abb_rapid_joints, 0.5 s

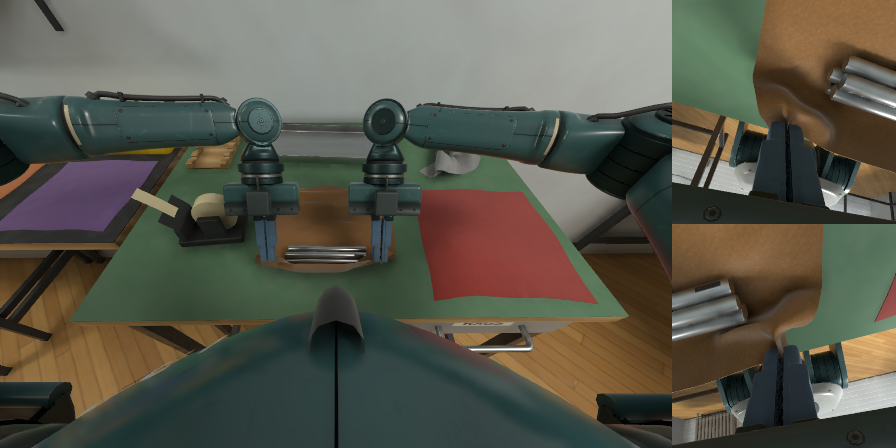R joints 89 27 -94 97 121 -97 74, 334 -76 875, -57 0 -82, -3 -100 3, 2. L joints 95 33 -102 101 124 -94 71, 334 117 876, -57 0 -82, 8 -100 -5, 1. Torso joints 303. Base. Head 0 50. Camera 106 0 1226, 64 0 -77, 0 -100 0
T_ROB_R: MoveAbsJ [88.6,26.8,-94.1,97.3,121.2,-97.3,74.0], vmax, fine, tool0;
T_ROB_R: g_MoveTo 2.3;
T_ROB_L: MoveAbsJ [95.2,33.1,-102.1,101.2,124.1,-94.2,71.1], vmax, fine, tool0;
T_ROB_L: g_MoveTo 1.4;
Set_torso [302.6];
Set_base [0.0,0.0,0.0];
Set_head [0.0,50.0];

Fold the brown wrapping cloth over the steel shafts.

T_ROB_R: MoveAbsJ [86.3,21.9,-95.5,82.6,129.9,-105.9,66.9], vmax, fine, tool0;
T_ROB_R: g_MoveTo 5.5;
T_ROB_L: MoveAbsJ [92.4,27.4,-103.9,86.4,133.0,-103.5,64.3], vmax, fine, tool0;
T_ROB_L: g_MoveTo 2.5;
Set_torso [301.4];
Set_base [0.0,0.3,0.0];
Set_head [0.2,49.9];
